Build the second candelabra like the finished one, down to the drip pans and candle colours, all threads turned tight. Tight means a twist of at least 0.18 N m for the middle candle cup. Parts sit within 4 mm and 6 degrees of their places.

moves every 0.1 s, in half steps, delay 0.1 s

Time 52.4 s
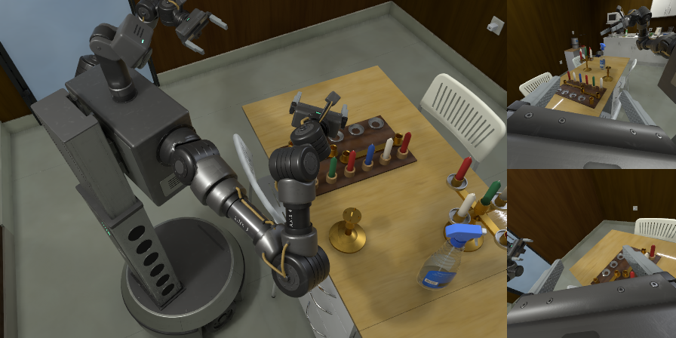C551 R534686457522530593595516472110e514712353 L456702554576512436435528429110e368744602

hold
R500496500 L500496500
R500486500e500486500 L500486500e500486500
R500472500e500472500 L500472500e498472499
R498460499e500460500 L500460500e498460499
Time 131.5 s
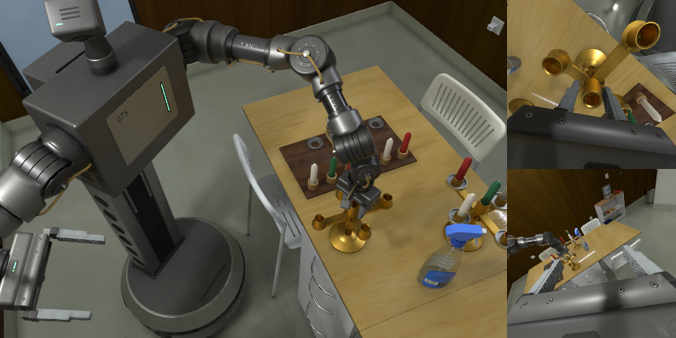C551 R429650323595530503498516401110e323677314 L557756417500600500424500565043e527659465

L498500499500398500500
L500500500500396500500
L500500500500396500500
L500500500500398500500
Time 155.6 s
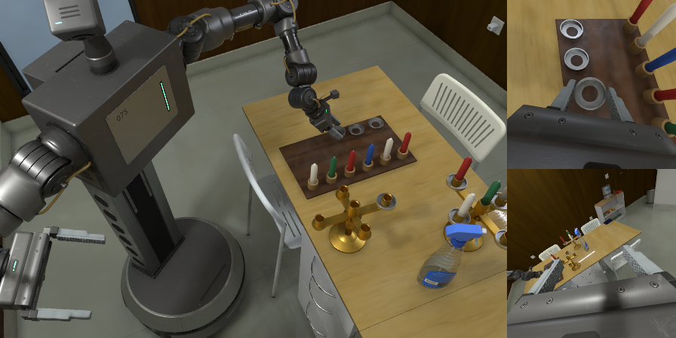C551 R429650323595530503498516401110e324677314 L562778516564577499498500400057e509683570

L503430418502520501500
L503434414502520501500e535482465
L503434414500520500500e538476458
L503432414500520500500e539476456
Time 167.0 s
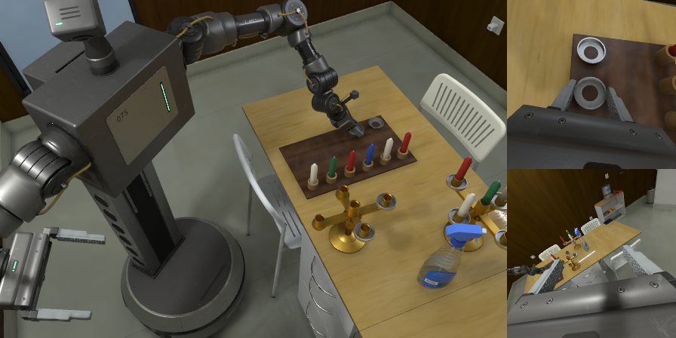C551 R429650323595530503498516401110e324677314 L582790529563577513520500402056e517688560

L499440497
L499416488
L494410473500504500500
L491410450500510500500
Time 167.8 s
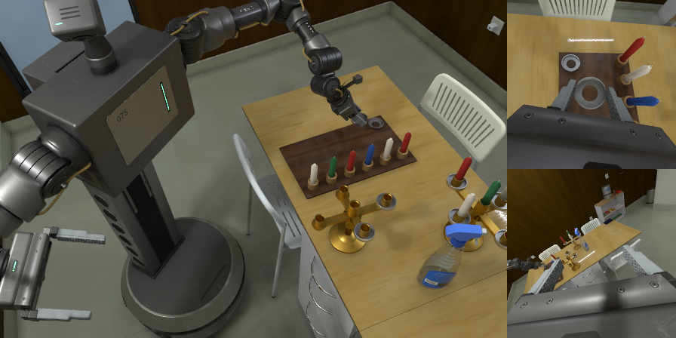C551 R429650323595530503498516401110e324677314 L579761514564577505509500400056e515677564

L481462395500520500500
L479464393500522500500
L478468396502520501500
L474468395500520500500e539484427
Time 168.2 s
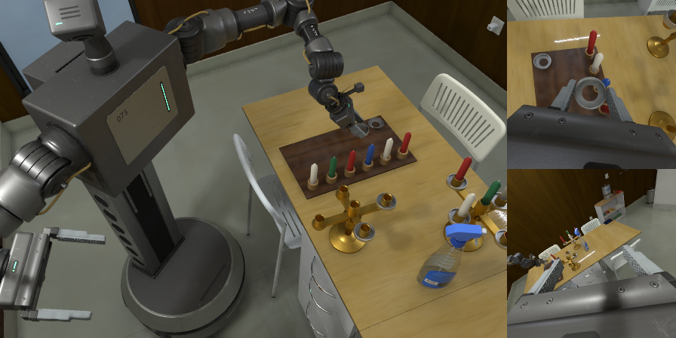C551 R430651323595530503498516401110e324677314 L575752492564576495493500400056e523675554

L470472395500520500500
L463474394500522500500
L461478395500520500500
L458484396500520500500
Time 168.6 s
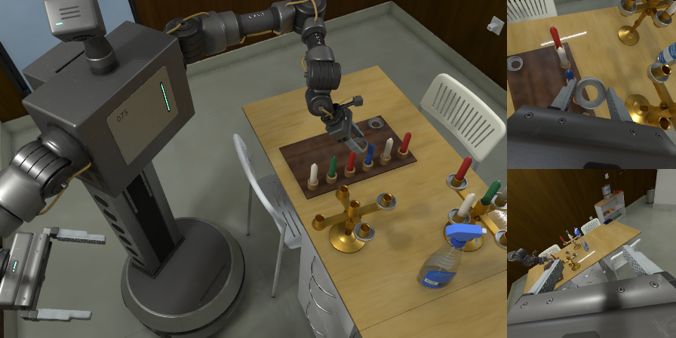C551 R430650323595530503498516401110e324677314 L568746469563576486478500403056e531672538

L454486397500520500500
L448490399500522500500e521476409
L447494402500520500500e512468403
L442496403499520502500e510476404
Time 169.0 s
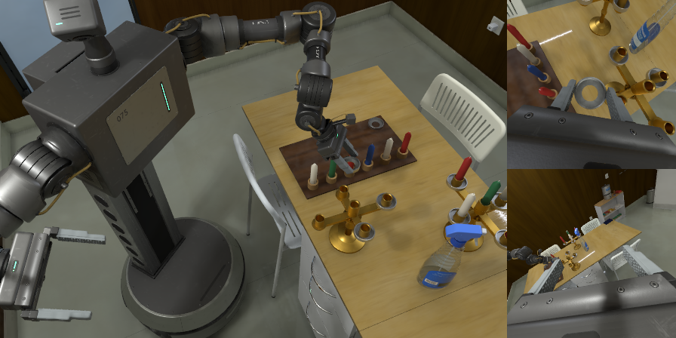C551 R430650323595530503498516401110e324677314 L559743447560576477463500407056e536670519

L440500404499520502500e501474402
L438502403500522500500e496476400
L440500408500522500500
L443504416500518500500
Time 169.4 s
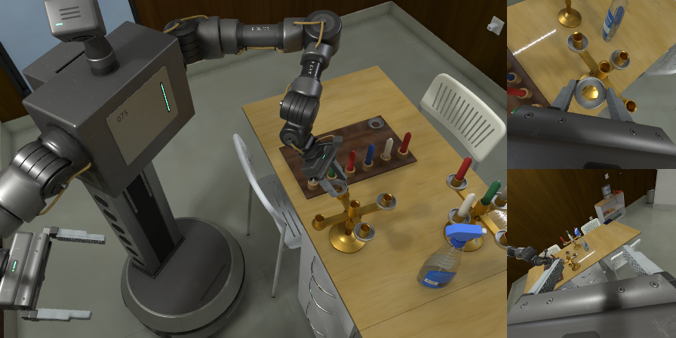C551 R430650323595530503498516401110e324677314 L546743426556576468449500414056e536664497

L450504425500516500500
L462512442500514500500
L474520460500510500500
L487516481
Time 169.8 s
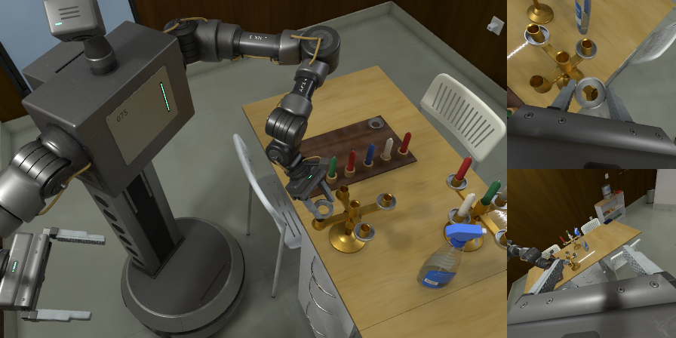C551 R429651322595530503498516401110e324677314 L535745410551577462439501421056e534666482

L495506496
hold
hold
hold
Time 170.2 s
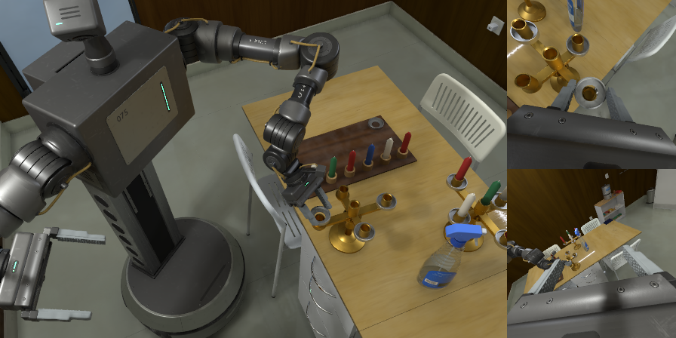C551 R429650323595530503498516401110e324677314 L533747407551577460438501422056e533668479

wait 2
L500502500
L500506500
L500510500
L500510500
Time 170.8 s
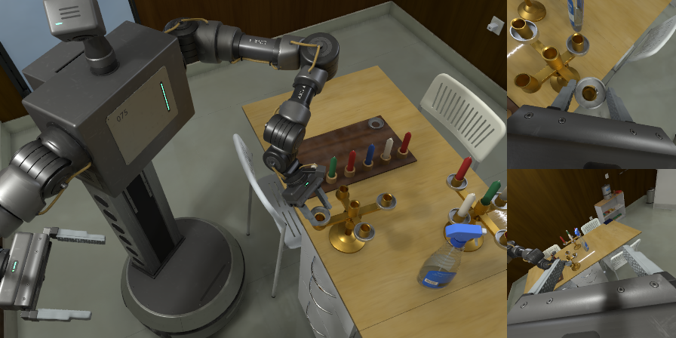C551 R429650323595530503498516401110e324677314 L533747407551577460438501422056e533669479

L500512500
L499512502
hold
hold
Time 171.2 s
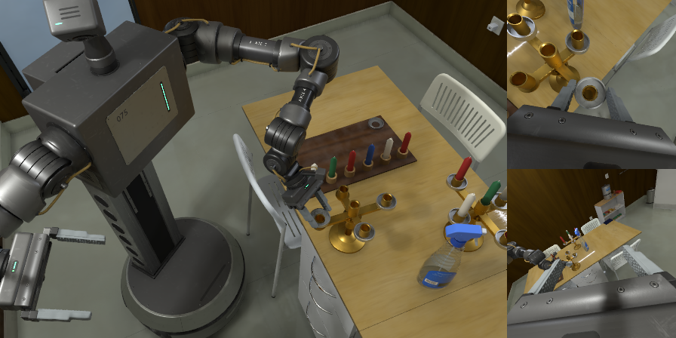C551 R429650323595530503498516401110e324677314 L533750407551577460438501422056e533671480

hold
L500510500
L500522500
L502528501
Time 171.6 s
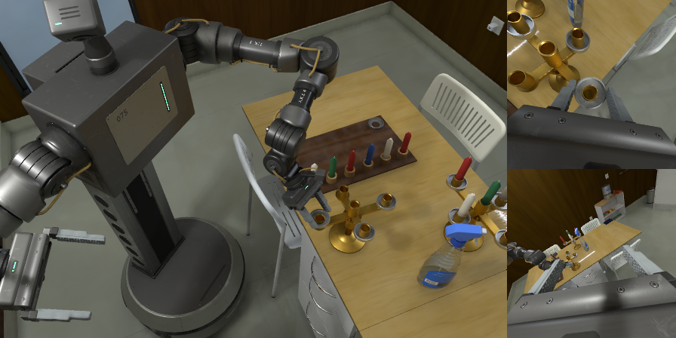C551 R429650323595530503498516401110e324677314 L533751407551577461438501422056e533672480

L502524501
L500516500
L498510499500500500514
hold
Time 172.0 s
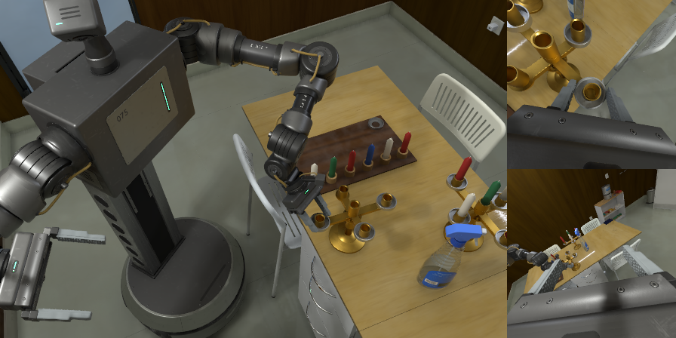C551 R430650323595530503498516401110e324677314 L534756407551577460438501422056e533676480

hold
hold
hold
hold
L503470503
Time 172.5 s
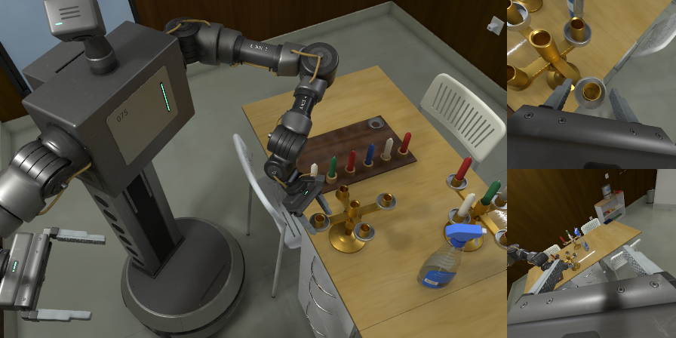C551 R430651323595530503498516401110e324677314 L534756407551577461438501422070e533676480

L507442510e506450507
L522434529500494500500
L541444555500488500504
L559460574500484500500
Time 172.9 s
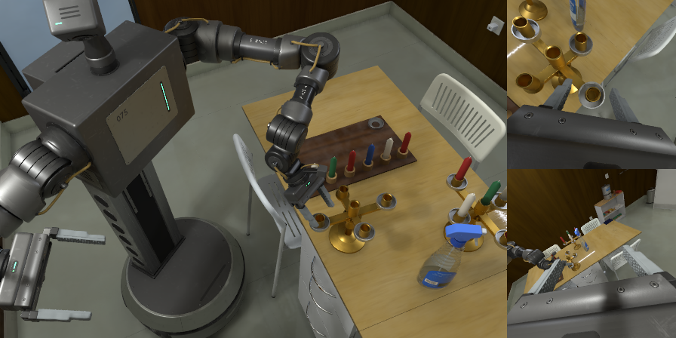C551 R429651322595530503498516401110e324677314 L536747410551577461439501421070e534668482

L567478586500482500500
L570486590500482500500
L569486587500482500500e502484590
L567486586500482500500
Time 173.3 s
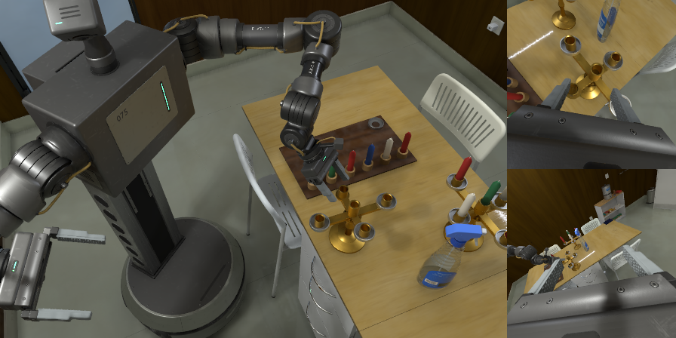C551 R430650323595530503498516401110e324677314 L549741427556577468449501414074e536664500

L566488588500482500500
L565496592500482500500
L564502594500482500500
L562508597500482500500
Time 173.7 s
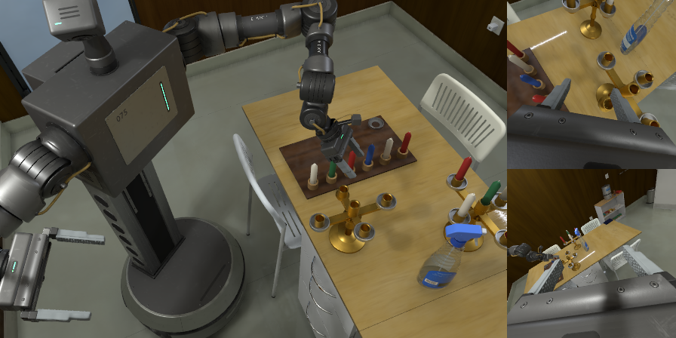C551 R429650323595530503498516401110e324677314 L563738446559577475461500408074e535663520

L557512593500482500500e481506573
L552520595501482498500
L550526596501482498500
L547534597500482500500
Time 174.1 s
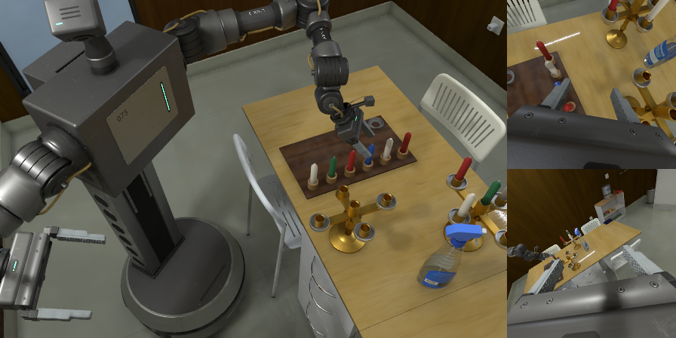C551 R429650323595530503498516401110e324677314 L576741467562577484474501403074e531665536

L545538596500482500500
L541544597500482500500
L535548594500482500500e477520542
L533552593500482500500e481516538
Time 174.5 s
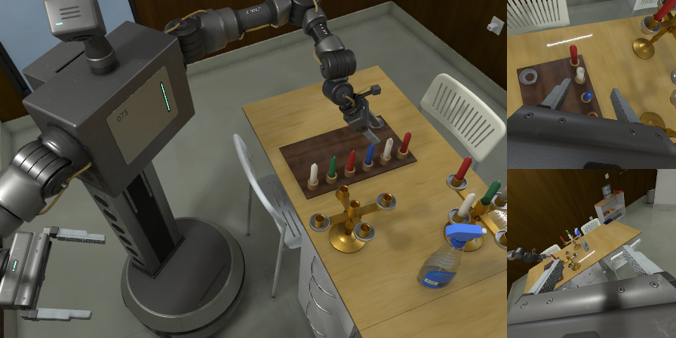C551 R430650323595530503498516401110e324677314 L586749487564577492487501401074e526670549

L531554592498482499500e481518533
L528556591498482499500e482522525
L530558592501482498500
L529558589501484498500
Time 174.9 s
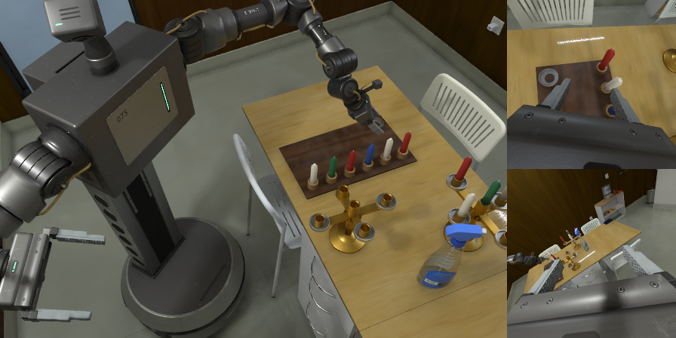C551 R429650323595530503498516401110e324677314 L593761508564577500501500400074e522674556

L526556590500482500500
L525550583500484500500
L523546571500486500500
L518540558500488500500
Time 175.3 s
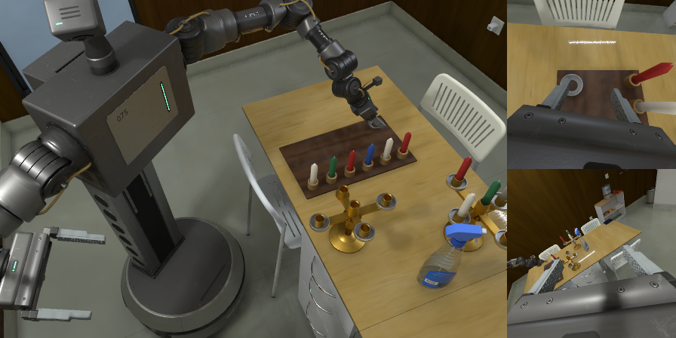C551 R429650323595530503498516401110e324677314 L599773527564577509513500401074e520680557

L513536545500490500500
L507520525
L501506507
hold
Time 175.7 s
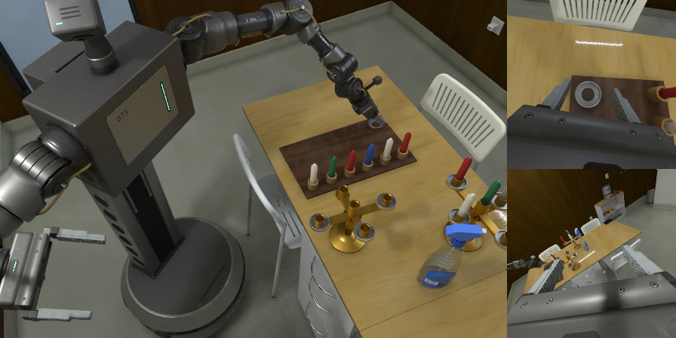C551 R430650323595530503498516401110e324677314 L602781536563577513520500402074e520684556

hold
hold
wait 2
L503500499
hold
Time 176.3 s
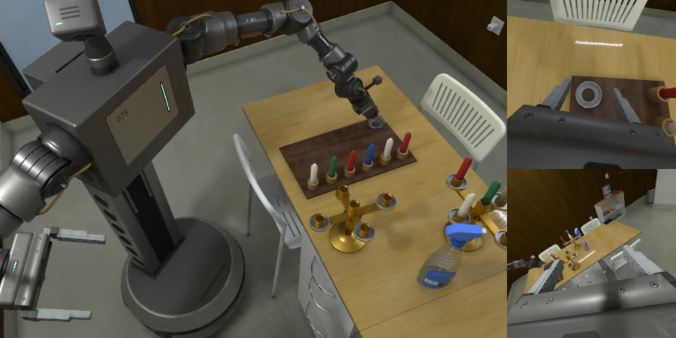C551 R430650323595530503498516401110e324677314 L602781536563577513520500402074e520684556

hold
hold
L500518500
L500534500
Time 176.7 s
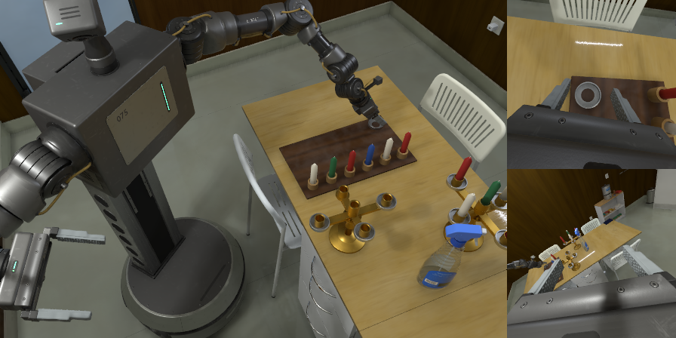C551 R430650323595530503498516401110e324677314 L602781536563577513520500402074e521684555

L500538500e510520478
L500530500
L500522500
L498514499
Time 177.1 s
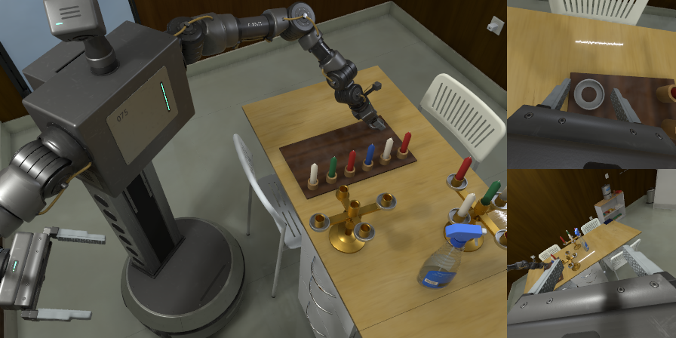C551 R430650323595530503498516401110e324677314 L602788536563577513520500402074e522688552

hold
hold
L499500502500500500460
L499500502500500500460
L500500500500500500460
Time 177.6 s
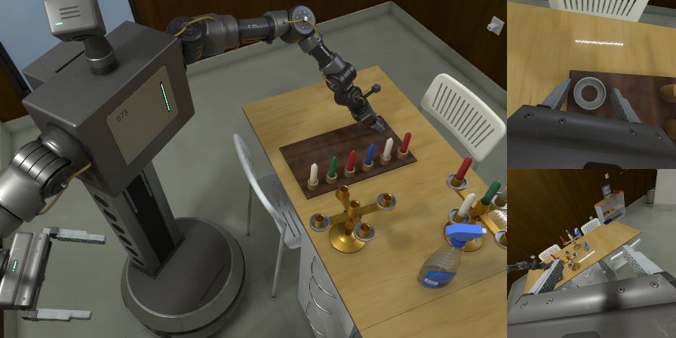C551 R429650323595530503498516401110e324677314 L602790536563577513520500402074e522689551

L500500500500500500460
L500500500500500500460
L500500500500500500490
L500500500500500500490
L500500500500500500490
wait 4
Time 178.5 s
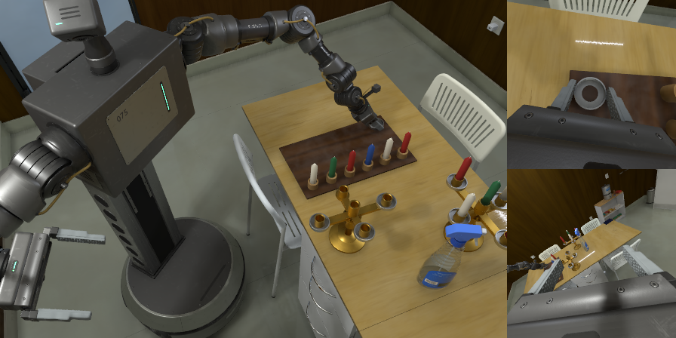C551 R429650323595530503498516401110e324677314 L602790536563577513520500402056e522689551

L499472497
L495444491498502499500
L486428472498508499500
L478428451500516500500
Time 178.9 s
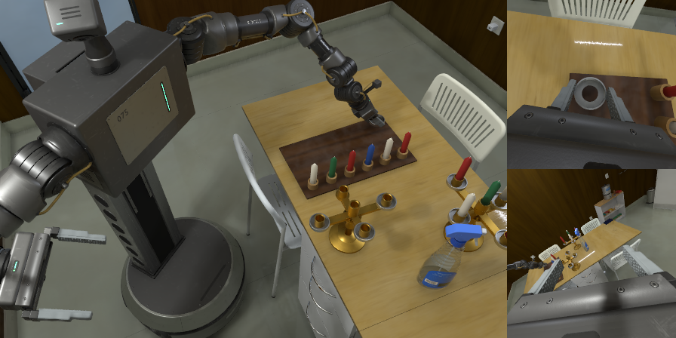C551 R430650323595530503498516401110e324677314 L601782535563577512519500402056e521685554

L473428433500520500500
L469432425500520500500
L468434425500520500500
L466434424500522500500e498468505
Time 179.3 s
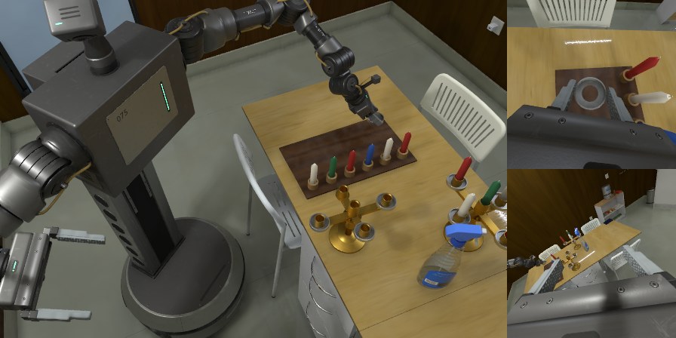C551 R429650323595530503498516401110e324677314 L595767520564576503504500400056e518677560

L465434421500522500500
L465436421500520500500
L464438419502520501500
L463444416501520503500
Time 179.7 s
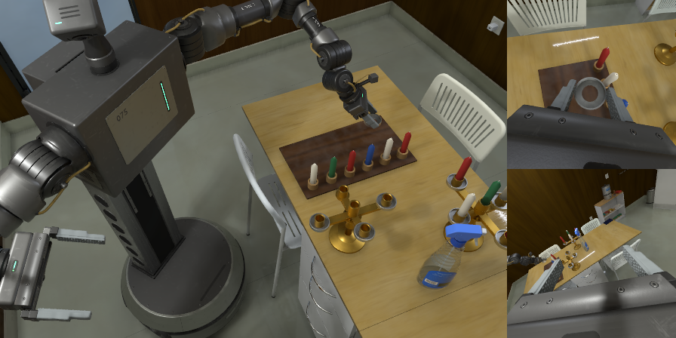C551 R429650323595530503498516401110e324677314 L587753504564576493489500401056e518671561

L461448411499522502500
L460456408500522500500
L458464407500520500500e529478454
L457472405500520500500e529476445
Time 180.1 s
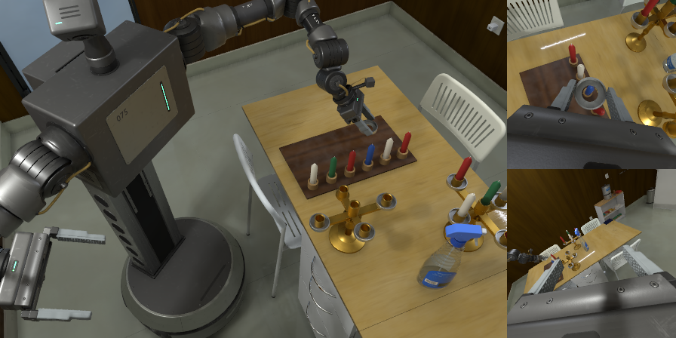C551 R429650323595530503498516401110e324677314 L578742485562576483473501404056e522668556

L455482404500522500500
L455492404500522500500
L454500401499520502500
L455508404499520502500
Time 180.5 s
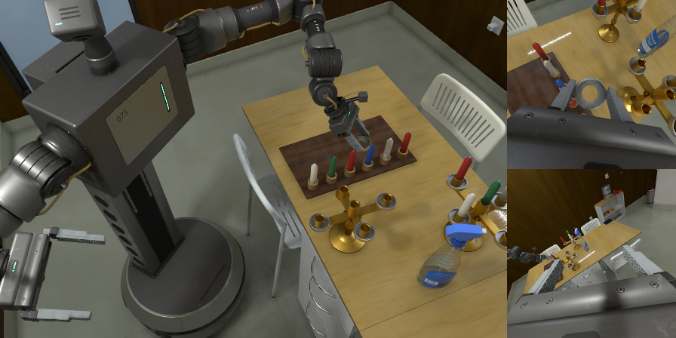C551 R429650323595530503498516401110e324677314 L569739464559576473458501409056e529664543

L454514401500522500500e525504424
L453516403500522500500e524502421
L456516411500518500500
L463516425500516500500
